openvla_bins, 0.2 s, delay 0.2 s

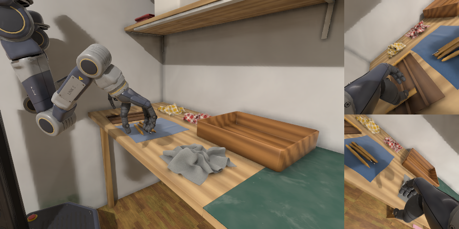R -113 43 596, -1 96 27, 82 -15 56, 44, tips 15 18 124, 21 76 125, 4 76 125, -12 77 122, -28 79 109. L -308 -47 1044, 7 97 24, -86 18 -47, 24, tips 15 -27 124, 24 -66 126, 6 -66 125, -10 -40 66, -21 -39 59. Base. Camera 1070, 1 -96 -27

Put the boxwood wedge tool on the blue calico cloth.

128 128 128 128 128 128 116 128 128 128 128 128 128 128 128 128 128 128 128 128 128 128 119 139 141 124 126 131 66 128 128 128 128 128 128 128 128 128 128 128 128 128 128 128 128 128 128
